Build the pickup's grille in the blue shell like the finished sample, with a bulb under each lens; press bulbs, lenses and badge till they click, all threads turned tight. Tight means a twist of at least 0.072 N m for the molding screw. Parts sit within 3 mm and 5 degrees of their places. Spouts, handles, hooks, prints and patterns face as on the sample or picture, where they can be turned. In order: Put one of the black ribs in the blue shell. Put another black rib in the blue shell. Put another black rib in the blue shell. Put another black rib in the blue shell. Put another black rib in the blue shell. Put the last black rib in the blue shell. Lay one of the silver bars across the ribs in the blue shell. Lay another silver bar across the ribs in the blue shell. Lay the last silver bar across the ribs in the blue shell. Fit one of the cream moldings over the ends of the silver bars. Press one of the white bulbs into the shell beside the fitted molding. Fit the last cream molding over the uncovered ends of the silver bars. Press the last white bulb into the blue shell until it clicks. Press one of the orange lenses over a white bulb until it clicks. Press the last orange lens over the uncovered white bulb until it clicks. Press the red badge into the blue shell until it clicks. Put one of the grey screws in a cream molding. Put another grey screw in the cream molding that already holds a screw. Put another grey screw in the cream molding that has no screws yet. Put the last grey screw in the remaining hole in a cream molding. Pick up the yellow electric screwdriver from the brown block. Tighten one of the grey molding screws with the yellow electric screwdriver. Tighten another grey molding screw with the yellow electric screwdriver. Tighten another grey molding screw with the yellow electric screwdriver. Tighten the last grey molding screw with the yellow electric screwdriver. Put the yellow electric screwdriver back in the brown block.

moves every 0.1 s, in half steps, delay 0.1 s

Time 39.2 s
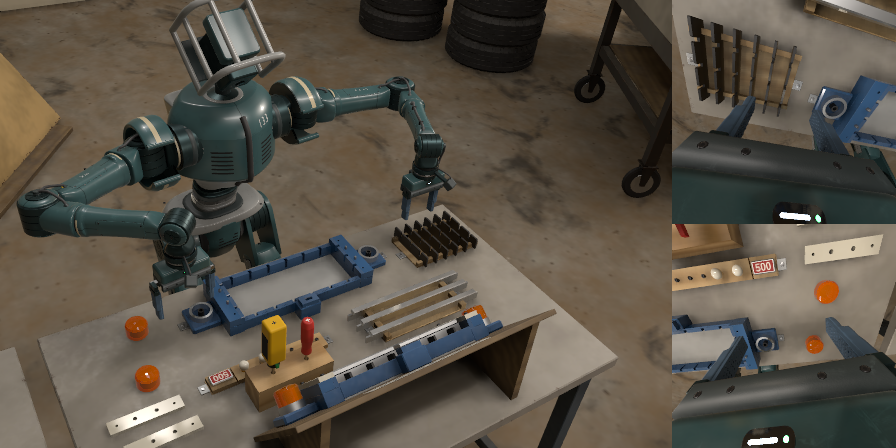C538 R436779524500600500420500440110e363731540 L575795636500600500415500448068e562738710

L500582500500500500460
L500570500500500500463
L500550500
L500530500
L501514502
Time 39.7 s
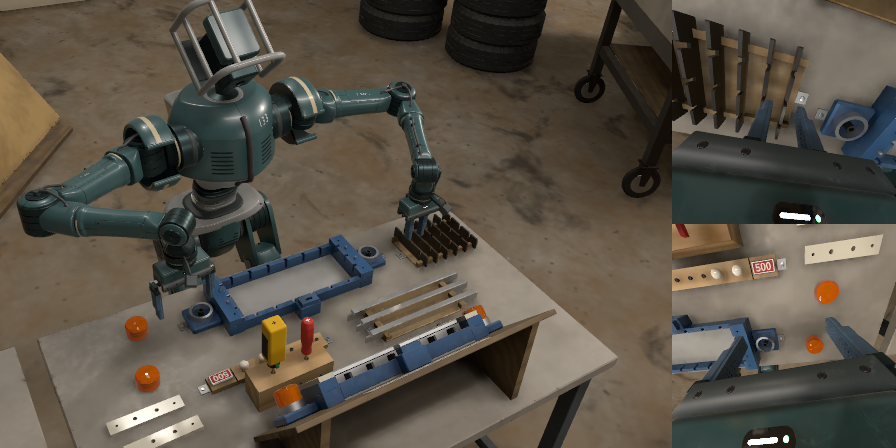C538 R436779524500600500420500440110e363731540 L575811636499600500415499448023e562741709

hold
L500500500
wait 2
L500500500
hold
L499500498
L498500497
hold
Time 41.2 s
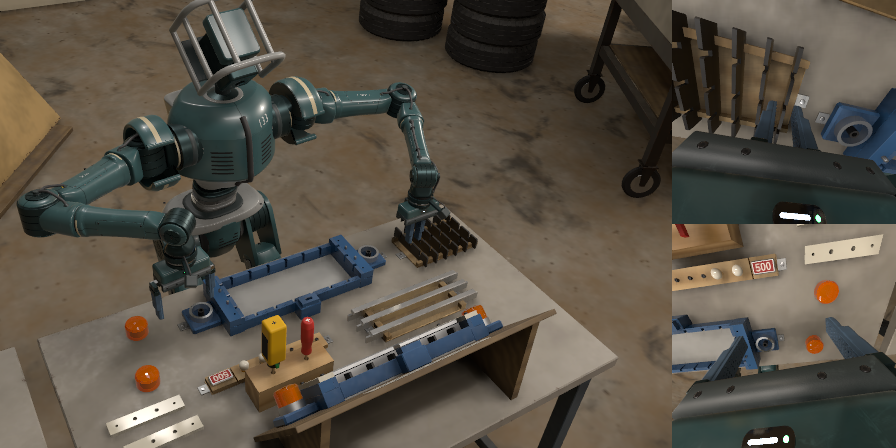C538 R436779524500600500420500440110e363731540 L574814635499600500415499448022e563742708

L497532500
L497520500500500500500
L498510501
hold
hold
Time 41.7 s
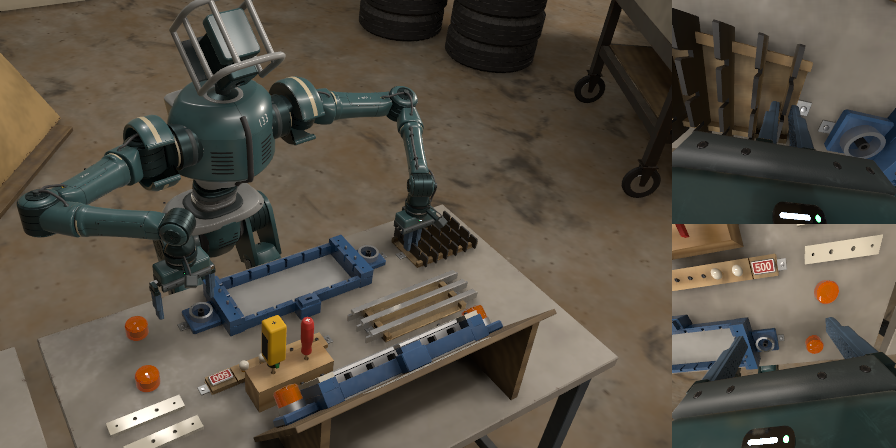C538 R436779524500600500420500440110e363731540 L573821635500600500414500448015e563744706

L500500500500500500485
hold
hold
hold
hold
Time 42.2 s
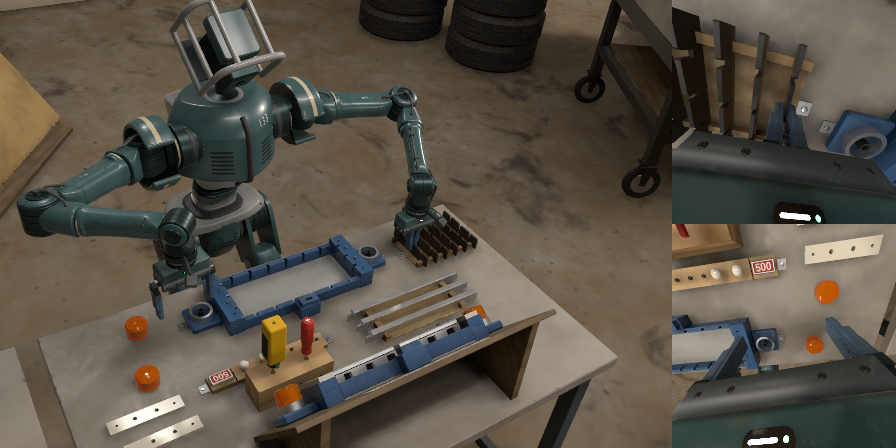C538 R436779524500600500420500440110e363731540 L574821635500600500414500448004e563744707

hold
L499486498
L496470498
L484446492
L469432481
L444438467
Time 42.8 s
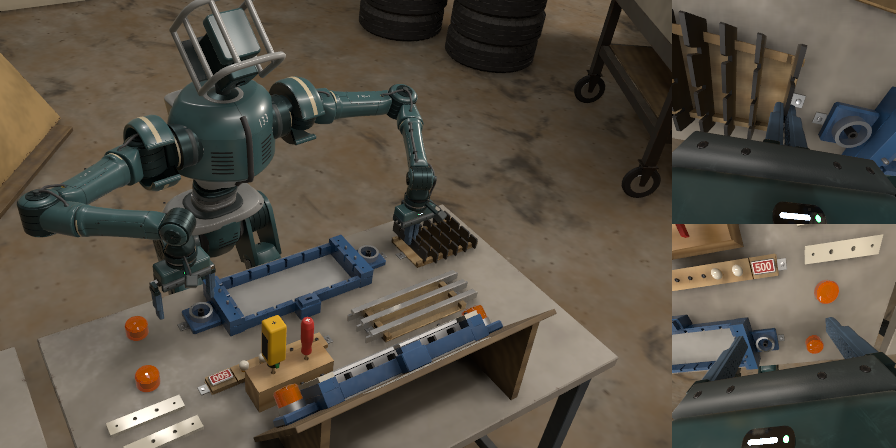C538 R436779524500600500420500440110e363731540 L571813634500600500414500448004e563742707

L422456453e515494467
L411474448
L407486446
L404494446
L404498446498500501500
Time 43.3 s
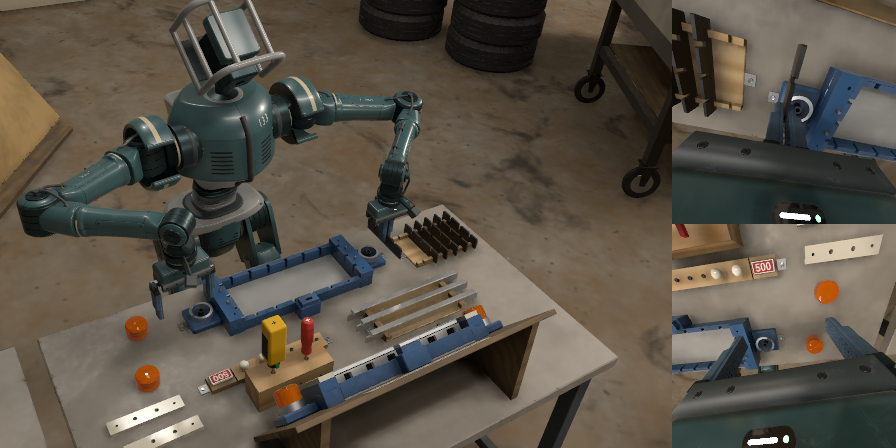C538 R436779524500600500420500440110e363731540 L550804622500600501414500448004e566742697

L406500445
L406500445e507512404
L406500445e499510392
L404500446
L404500446
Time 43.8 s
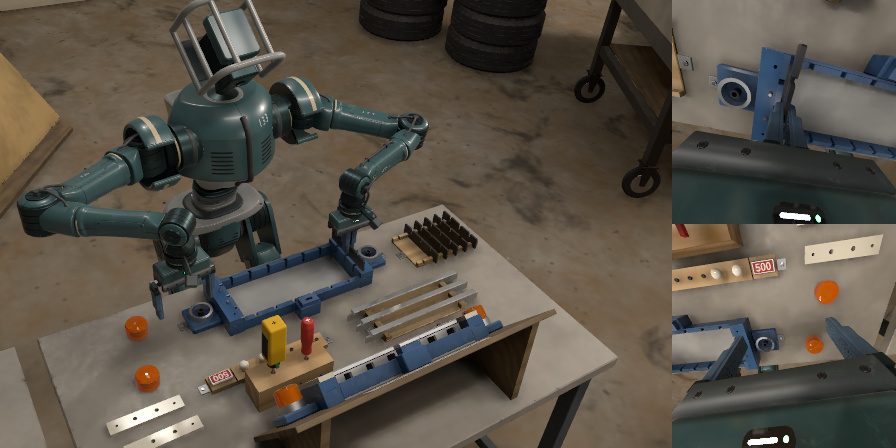C538 R436779524500600500420500440110e363731540 L524804608500600500414500448004e569746673

L404500446
L404500446
L404500446
L404500446e448506397
L404500446
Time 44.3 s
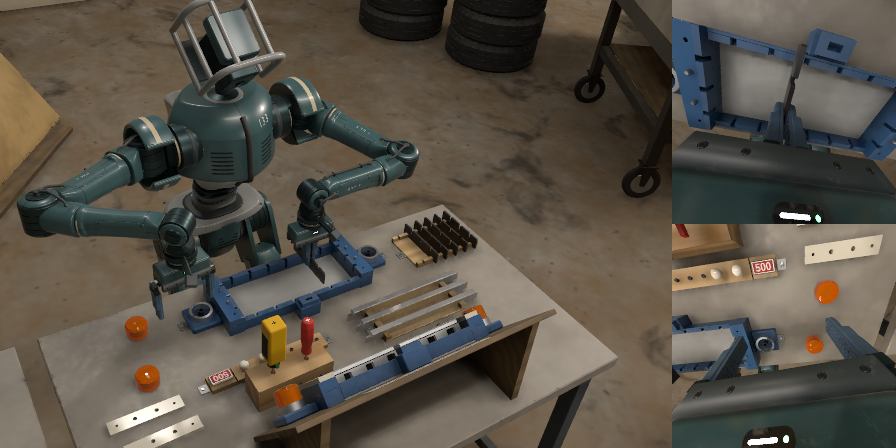C538 R436779524500600500420500440110e363731539 L499804594500600500414500448004e560751643

L404500446
L404500446
L405500448
L408504448
L413516452
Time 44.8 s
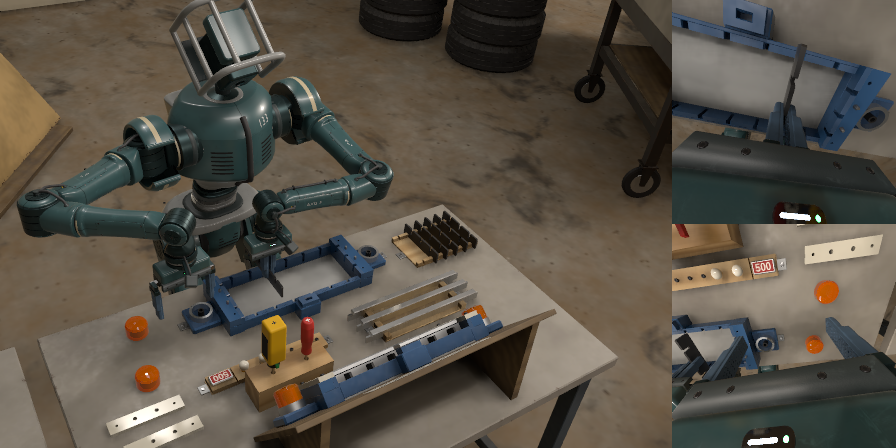C538 R436779524500600500420500440110e363731540 L473804581500600501414500448004e541753619

L425526458
L454530474
L483528490e481506491
L499518498
L502506499
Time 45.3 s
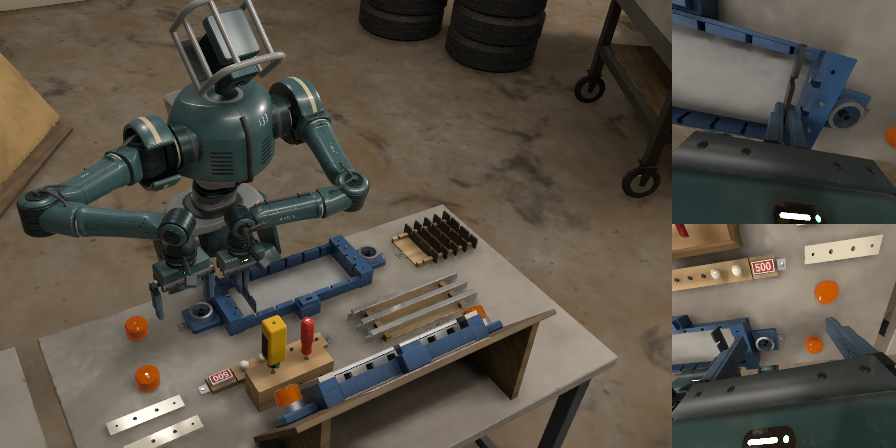C538 R436779524500600500420500440110e363731540 L460811573499600500414500448004e527755610

hold
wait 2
L501502502
L502504506
L501506509
L501508509
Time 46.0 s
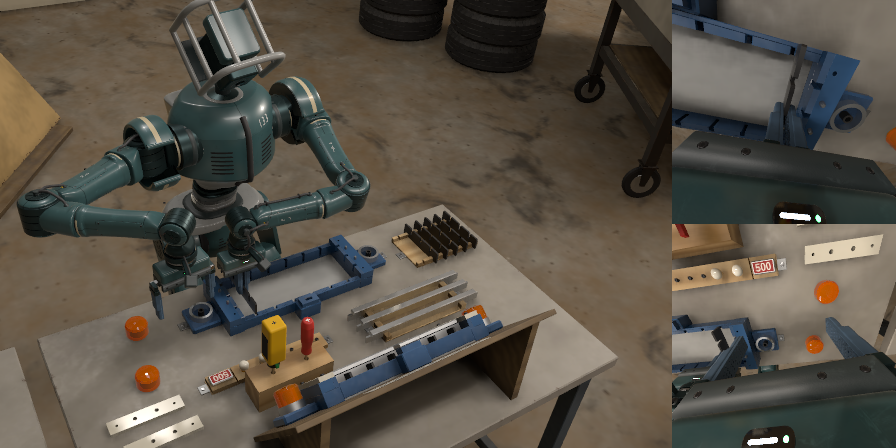C538 R436779524500600500420500440110e363731540 L460811574499600500414500448004e527756610

L501510504
L501510502
L500512500
L500512500
L500512500
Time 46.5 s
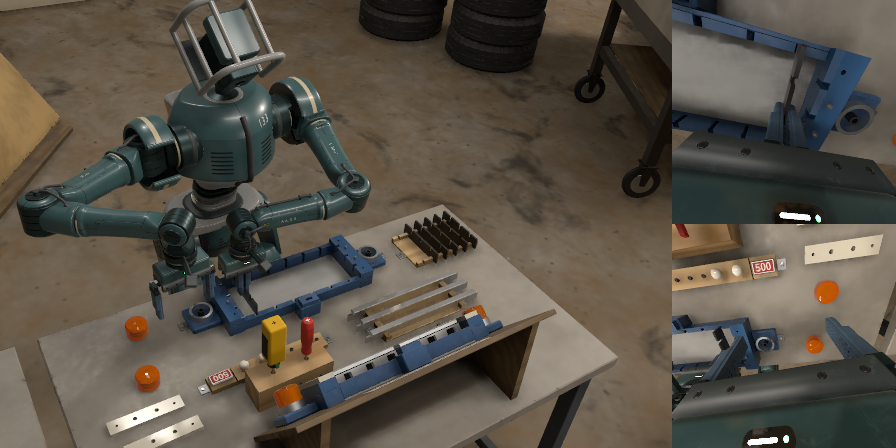C538 R436779524500600500420500440110e363731540 L461814575499600500414499448004e527758611

L500512500
L500512500
L500512500
L500510500
L500510500
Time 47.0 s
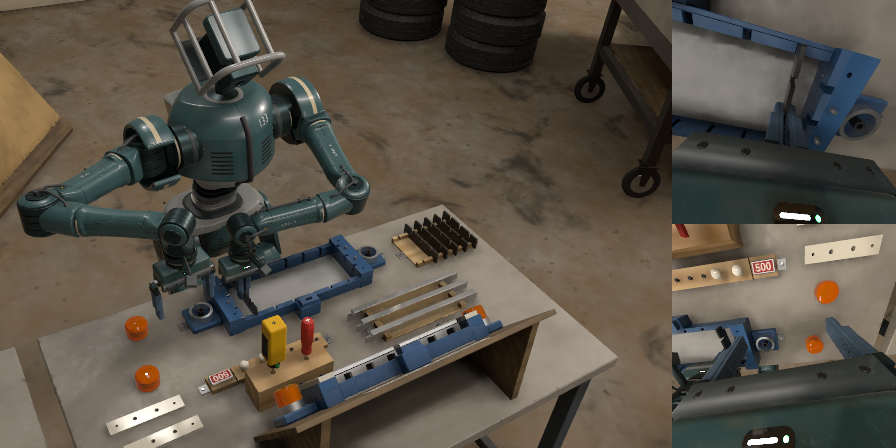C538 R436779524500600500420500440110e363731540 L461818575499600500414500448004e527759612

L500512500
L500510500
hold
hold
L500500500
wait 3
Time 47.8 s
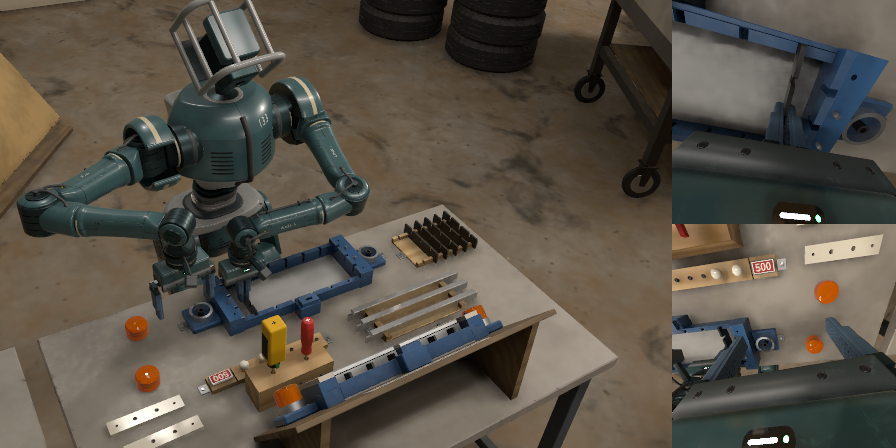C538 R436779524500600500420500440110e363731540 L461819575499600500414499448004e527760612

L500500500500500500516
hold
hold
hold
L500496500
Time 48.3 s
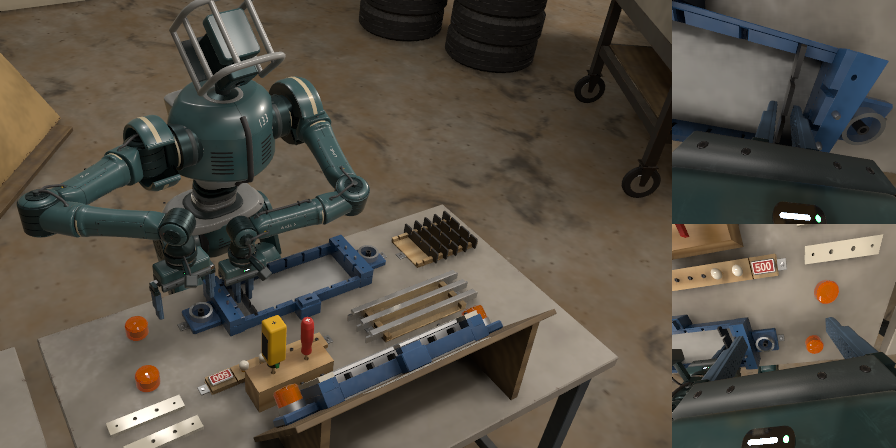C538 R436779524500600500420500440110e363731540 L461819575499600500414499448020e527760612

L500486500
L504468502
L514444509
L534436520
L561450533
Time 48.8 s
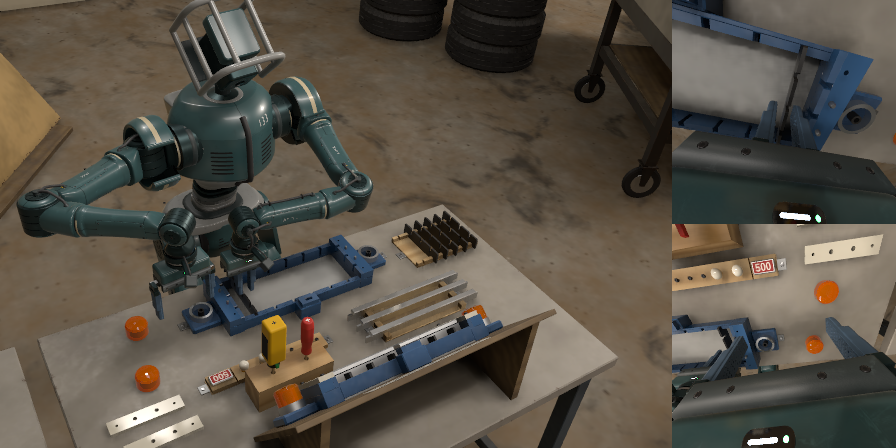C538 R436779524500600500420500440110e363731540 L464809577499600500414499448020e531755613

L583470543
L594486551
L593494554e577488573
L592498552e572488579
L594500551e568488587
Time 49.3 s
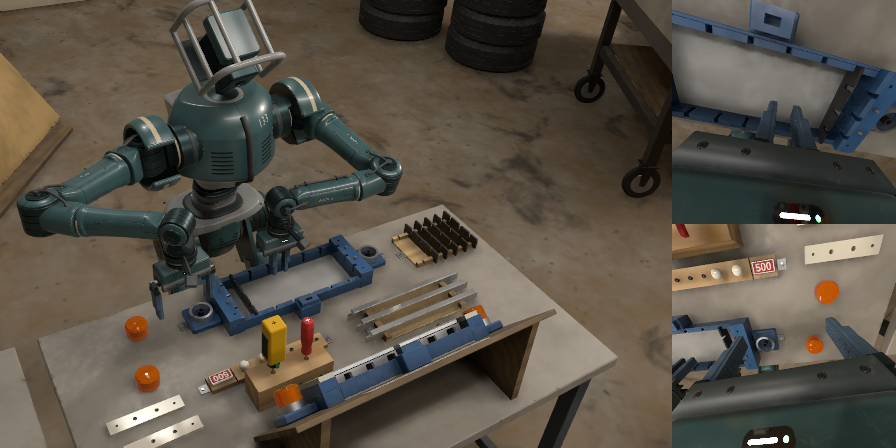C538 R436779524500600500420500440110e363731540 L485805588499600500414499449020e548753626

L595500552
L595500552
L592500552
L592502552
L595502552
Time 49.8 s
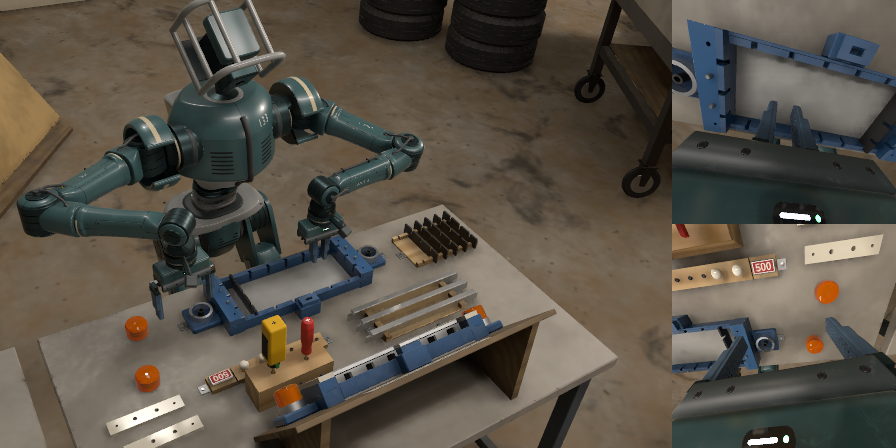C538 R436779524500600500420500440110e363731540 L510805602499600500414499448020e564750651

L595500552
L595498552
L593500554e504474601
L593500554
L594500551
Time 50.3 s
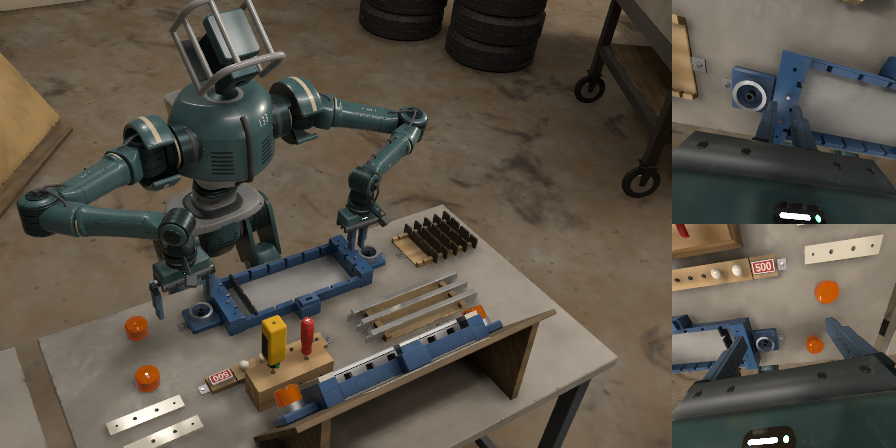C538 R436779524500600500420500440110e363731540 L538805616499600500414499448020e569744686

L592500552
L593500554
L593500554
L592500552
L592502552
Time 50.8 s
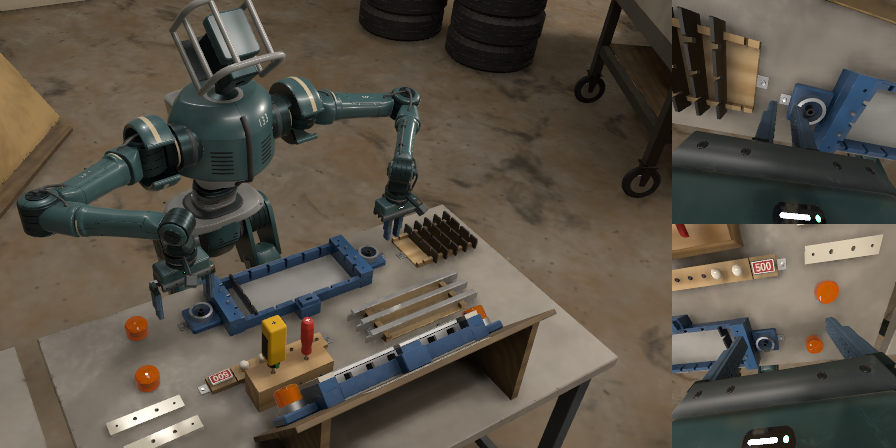C538 R436779524500600500420500440110e363731540 L562805630499600500414499448020e564741705

L591508550
L583520546
L564528537
L535530521
L512524506
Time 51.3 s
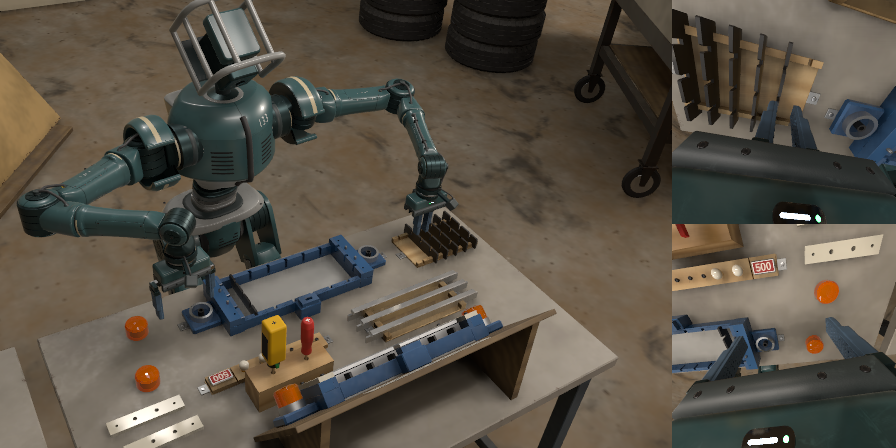C538 R436779524500600500420500440110e363731540 L581810640499600500414499448020e561740711

L502512499
L500504500
L500502500
hold
hold
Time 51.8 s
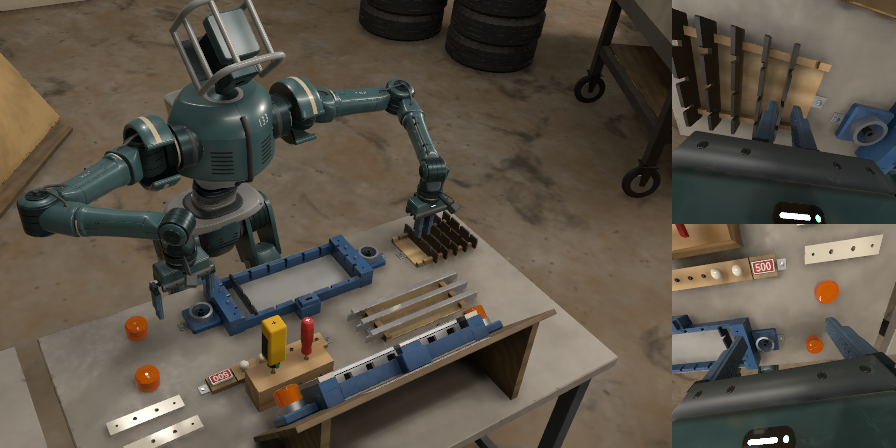C538 R436779524500600500420500440110e363731540 L581812640499600500414499448020e561741711

L500510500
L500522500
L501534502
L501538502500500500495
L501532502
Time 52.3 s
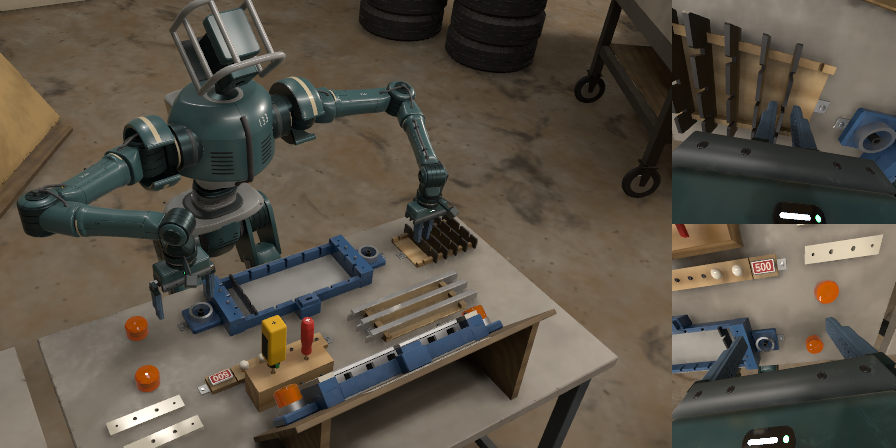C538 R436779524500600500420500440110e363731540 L581817640499600500414499448020e562741710

L502520499
L502510499
hold
hold
L500498500500500500485
hold
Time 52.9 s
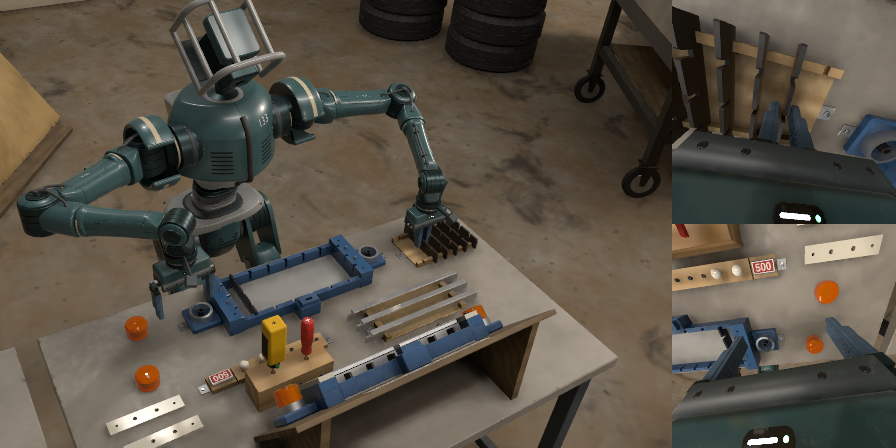C538 R436779524500600500420500440110e363731540 L581821640499600500414499448015e562743709

L500500500
hold
hold
hold
L500486500
L497468500
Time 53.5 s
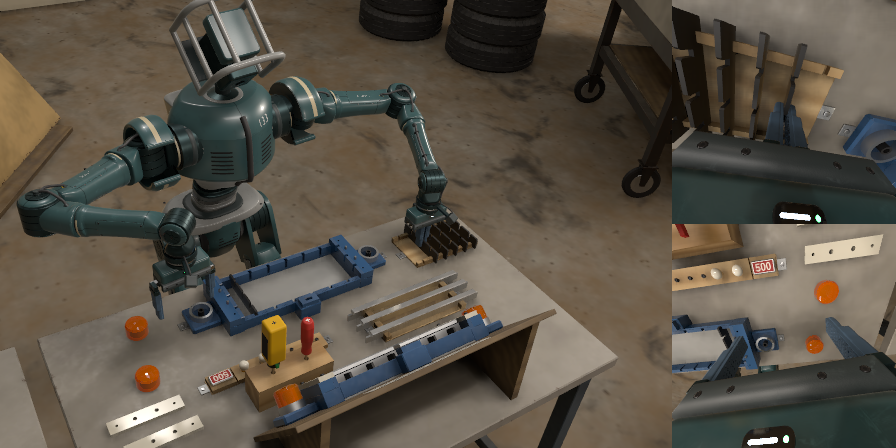C538 R436779524500600500420500440110e363731540 L581821640499600500414499448004e562743709

L483444490
L463432480
L437440464
L414458453e514492472
L404476446e518498460
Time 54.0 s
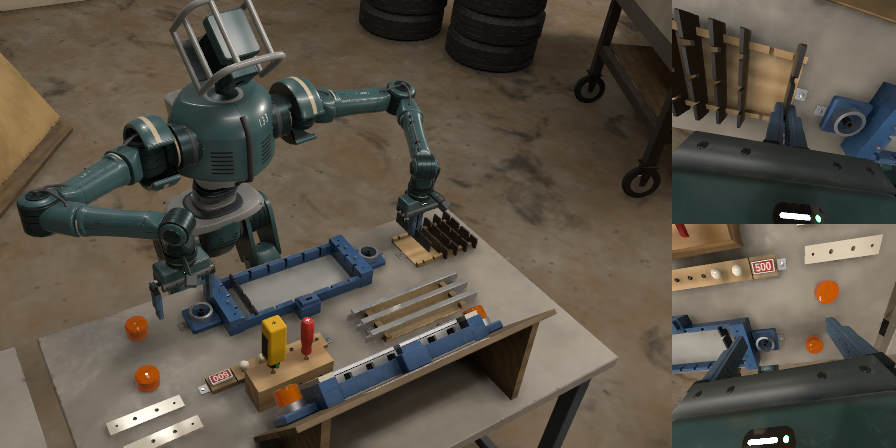C538 R436779524500600500420500440110e363731540 L569806634500600500414500448004e563740708

L403486444
L400496444
L400498444
L400498444
L400500444
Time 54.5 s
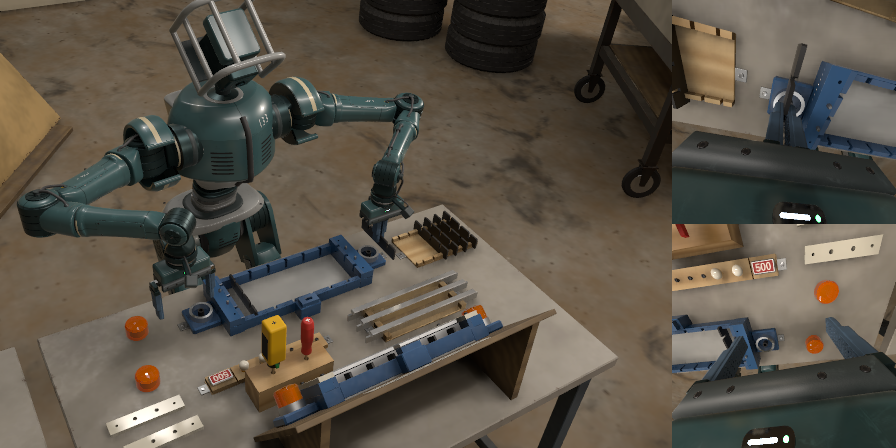C538 R436779524500600500420500440110e363731540 L543804619500600500414500449004e568744690

L400500444
L399500445e501516393
L399500445e493514389
L401500446e483512384
L400500444e472516382
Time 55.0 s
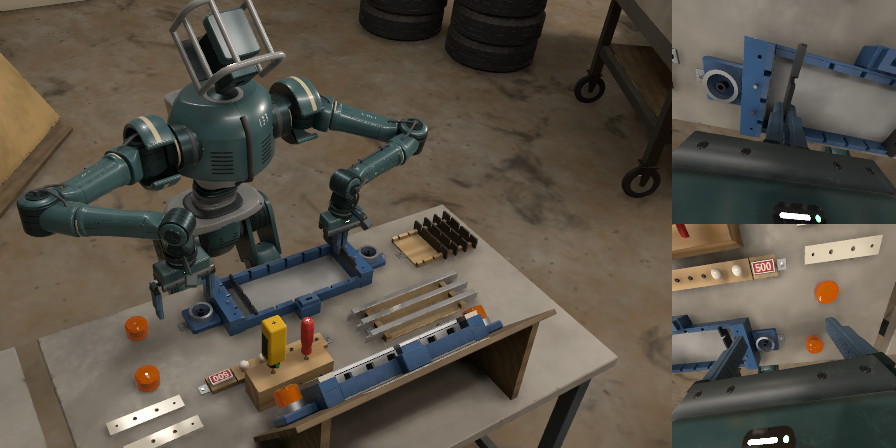C538 R436779524500600500420500440110e363731540 L518804607500600500414500449004e568747667

L400500444e464512385
L399500445
L399500445
L401500446
L402504447
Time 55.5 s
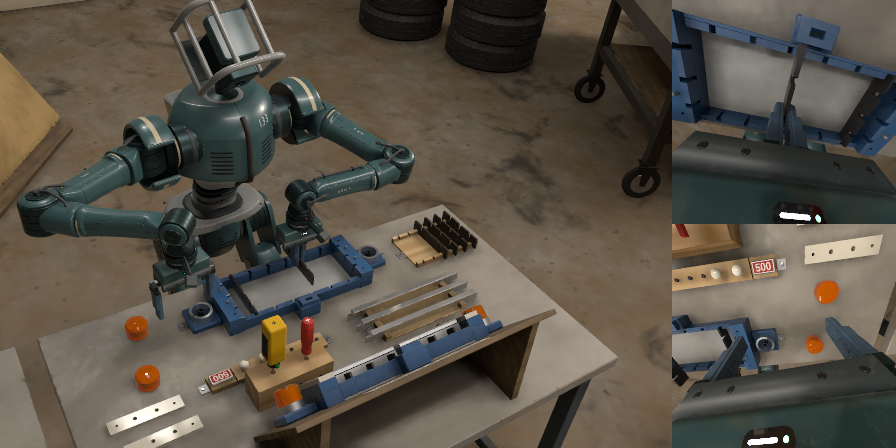C538 R436779524500600500420500440110e363731540 L489804591500600501414500448004e553751632

L408514451
L418524455
L449530470
L479528488
L496518498
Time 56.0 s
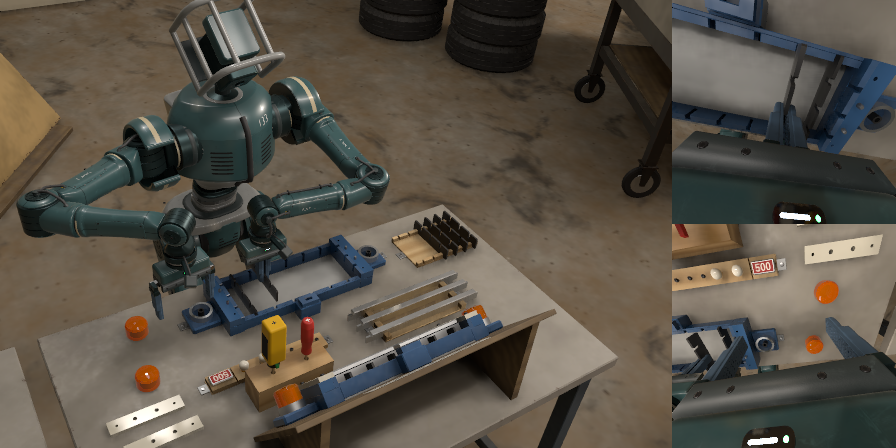C538 R436779524500600500420500440110e363731540 L472809582500600501414500448004e539755618

L500508500
hold
hold
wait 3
L500502500
L500506500
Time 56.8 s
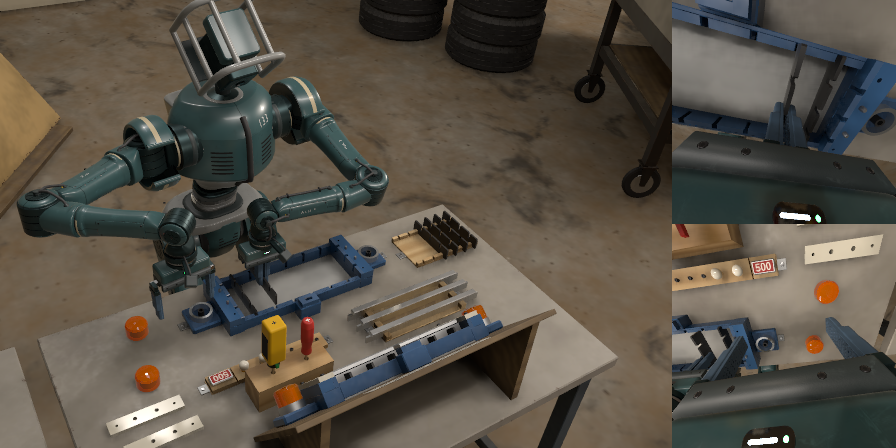C538 R436779524500600500420500440110e363731540 L472811582499600500414500448004e539756618

L500510500
L500512500
L501512502
L501512502
L500512500
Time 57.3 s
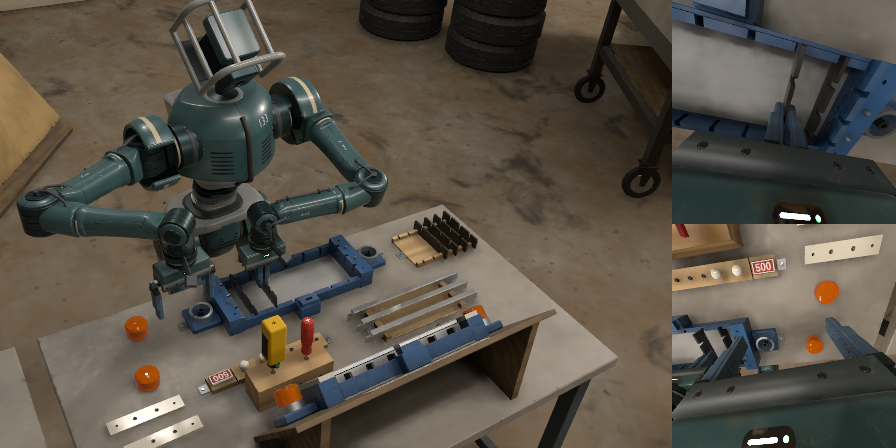C538 R436779524500600500420500440110e363731540 L472814582499600500414500448004e539758619

L500512500
L500512500
L500512500
L500512500
L500512500
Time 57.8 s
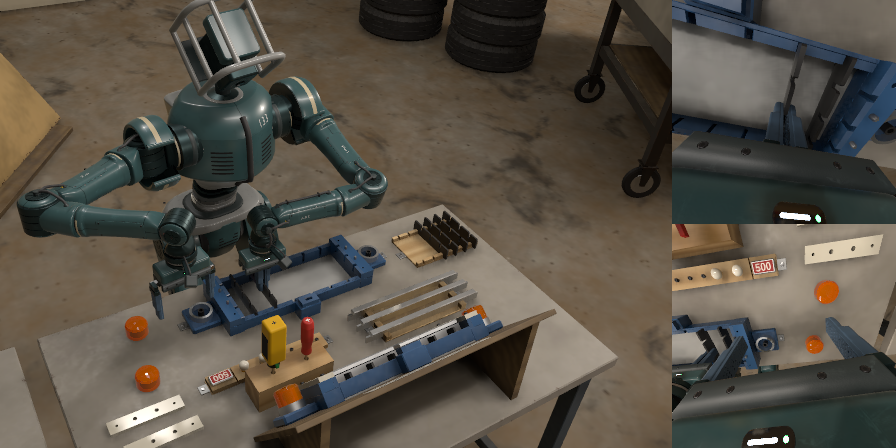C538 R436779524500600500420500440110e363731540 L472817582499600500414499449004e539760619

L500512500e500498500
L500510500
L500506500
hold
hold
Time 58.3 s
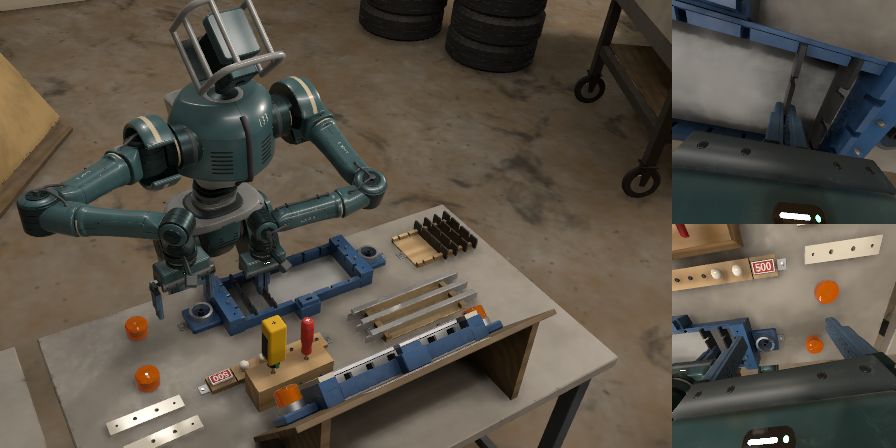C538 R436779524500600500420500440110e363731540 L472819582499600500414499449004e538760619

L500500500500502500516
hold
hold
hold
hold
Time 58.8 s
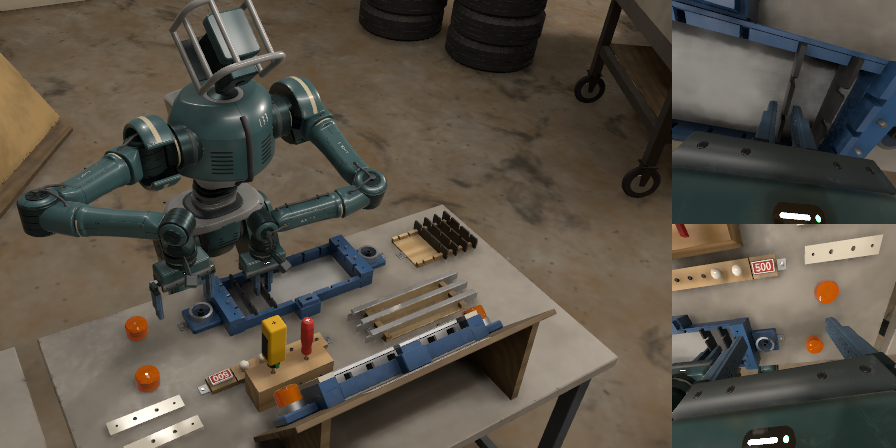C538 R436779524500600500420500440110e363731540 L472819582499600500414499449020e538760619

hold
L500494500
L500482500
L507462503
L520440510
L544434523
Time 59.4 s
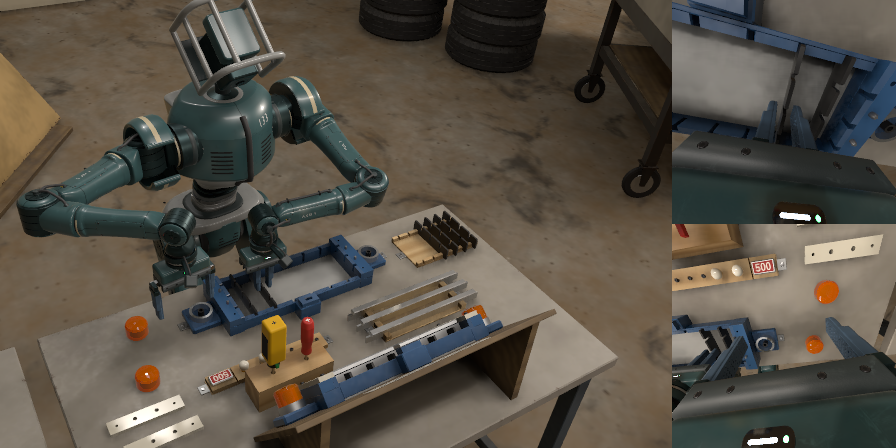C538 R436779524500600500420500440110e363731540 L473814583499600500414499449020e539758619

L570452538
L588476550
L598490553
L599496554e569482598
L599500554
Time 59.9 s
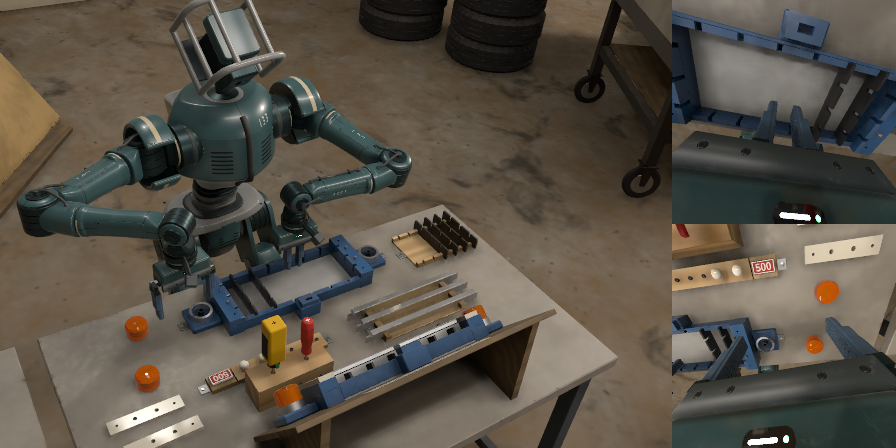C538 R436779524500600500420500440110e363731540 L494805594499600500414499449020e555752634

L597500556
L599500554
L599502554
L596502554
L596500554
